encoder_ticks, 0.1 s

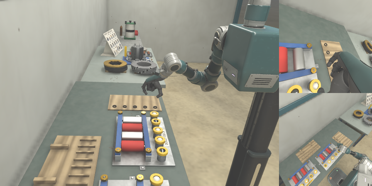R joints -8 34 -6 139 5 -106 60, 367 -255 180, -6 5 -100, 77 -64 -8, 39, tips 14 10 114, 15 85 116, 6 43 73, -10 40 65, -21 39 58. Torso joints 870. Base. Camera 495 815 693, -5 -91 -42, -100 3 5
1961,2432,1983,3630,2110,838,2727,39,14,10,114,15,85,116,6,43,73,-10,40,65,-21,39,58,870,0,0,2048

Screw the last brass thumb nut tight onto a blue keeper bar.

1982,2429,1983,3674,2121,772,2724,39,15,9,115,15,85,116,6,44,74,-10,40,65,-21,39,60,870,0,0,2048
